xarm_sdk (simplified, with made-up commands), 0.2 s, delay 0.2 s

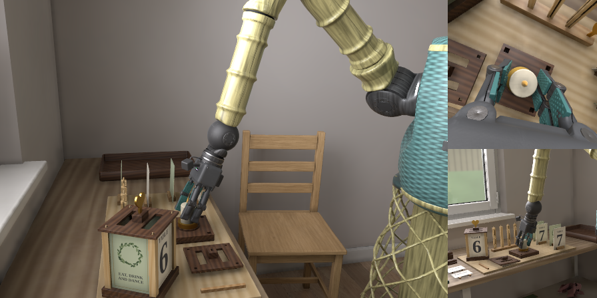R 655 -532 829, 38 -20 -90, -46 -89 0, 49. Base. Camera 1324 176 1275, -73 -63 -26, -66 75 3
arm.set_servo_cartesian([655.3, -532.3, 829.4, -180.0, -25.2, -27.4])
arm.set_gripper_position(368)
base.move(0.0, 0.0, 0.0)

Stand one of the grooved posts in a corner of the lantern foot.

arm.set_servo_cartesian([655.9, -532.1, 840.0, -180.0, -25.2, -27.4])
arm.set_gripper_position(409)
